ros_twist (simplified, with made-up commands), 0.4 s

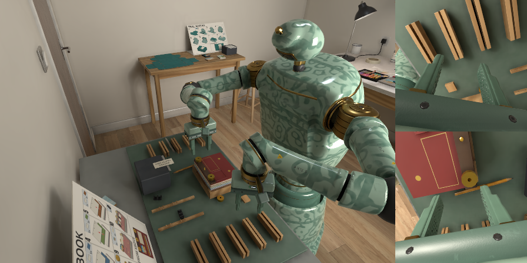R 487 -70 124, 0 0 -100, 100 0 0, 55. L 477 245 122, 0 -1 -100, 83 -56 1, 50. Base. Camera 799 627 699, -33 -77 -54, -91 41 -2

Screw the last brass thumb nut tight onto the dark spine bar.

right_twist: {linear: {x: -0.001, y: 0.245, z: -0.001}, angular: {x: 0.00, y: 0.01, z: 0.00}}
right_gripper: {position: 0.055}
left_twist: {linear: {x: -0.013, y: 0.092, z: 0.017}, angular: {x: 0.01, y: 0.01, z: 1.25}}
left_gripper: {position: 0.050}
cmd_vel: {linear: {x: 0.000, y: 0.000}, angular: {z: 0.000}}
